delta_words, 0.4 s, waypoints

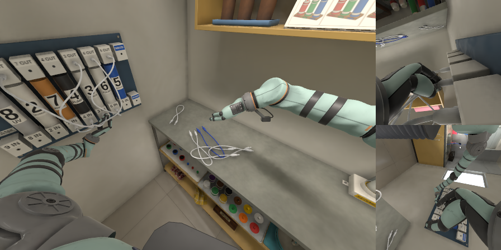R 111 307 398, -40 66 64, -85 0 -53, 27, tips 13 12 104, 13 67 105, 5 37 62. L -463 409 546, 1 -79 62, -87 -31 -38, 0, tips 7 -44 99, 18 -50 107, 3 -46 106. Base. Head 20 40. Camera 1501, -1 66 75, 100 1 0

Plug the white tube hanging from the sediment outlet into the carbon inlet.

R left 5 away 1 tipaway 0 open 1t500500500i500500500m500500500 L right 1 near 1 ccw 1t514467472i497540474m502519488 B500500501
